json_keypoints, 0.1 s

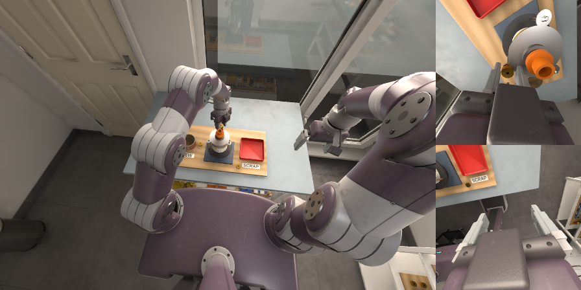R 332 -295 363, 0 0 -100, 0 -100 0, 94. L 512 53 194, 1 0 -100, -78 63 -1, 33. Base. Head 7 60. Camera 8 7 880, 49 6 -87, 12 -99 0
{"right": {"points": [331.7, -295.3, 483.2, 331.6, -238.3, 363.2, 331.6, -352.3, 363.2]}, "left": {"points": [511.0, 53.3, 314.4, 491.4, 69.9, 194.3, 532.7, 36.5, 194.6]}, "base": [0.0, 0.0, 0.000], "head": [0.121, 1.052]}

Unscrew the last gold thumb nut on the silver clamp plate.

{"right": {"points": [331.6, -295.3, 483.2, 331.6, -238.3, 363.2, 331.7, -352.3, 363.2]}, "left": {"points": [511.4, 52.9, 314.6, 502.8, 77.2, 194.4, 521.4, 27.5, 194.7]}, "base": [0.0, 0.2, 0.000]}
